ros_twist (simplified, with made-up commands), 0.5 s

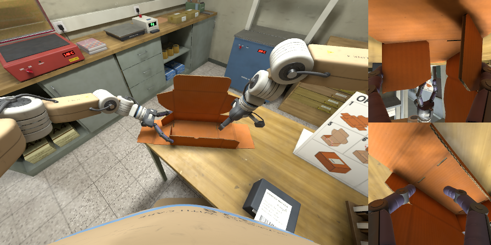R 429 -183 968, 19 15 -97, -62 78 0, 46, tips 0 -32 146, 0 31 147. L 454 51 912, -6 -85 -53, 100 -7 0, 126, tips 0 82 141, 0 -77 143. Base. Head 0 52. Camera 94 0 1404, 62 0 -79, 0 -100 0

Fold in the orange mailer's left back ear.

right_twist: {linear: {x: -0.001, y: 0.000, z: -0.002}, angular: {x: 0.00, y: 0.00, z: 0.00}}
right_gripper: {position: 0.046}
right_thumb: {thumb_x: 0.000, thumb_y: 0.000, thumb_z: 0.000}
right_index: {index_x: 0.000, index_y: 0.000, index_z: 0.000}
left_twist: {linear: {x: 0.000, y: 0.000, z: -0.002}, angular: {x: 0.00, y: 0.00, z: 0.00}}
left_gripper: {position: 0.126}
left_thumb: {thumb_x: 0.000, thumb_y: 0.020, thumb_z: -0.001}
left_index: {index_x: 0.000, index_y: -0.048, index_z: 0.003}
cmd_vel: {linear: {x: 0.000, y: 0.000}, angular: {z: 0.000}}
head: {pan: 0.00, tilt: 0.00}
